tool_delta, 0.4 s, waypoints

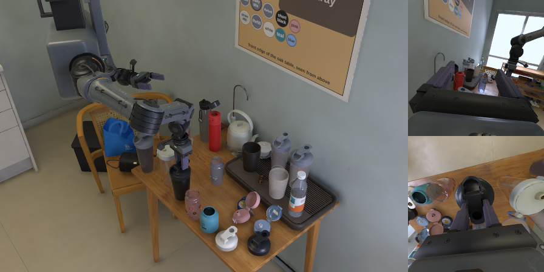R -118 1200 1332, 0 100 0, -62 0 78, 34. L -258 1058 1772, 83 -18 -53, -54 0 -84, 94. Base. Camera 1410, -1 62 78, 100 2 0

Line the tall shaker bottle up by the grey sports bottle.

R499500415500500500467 L500500500
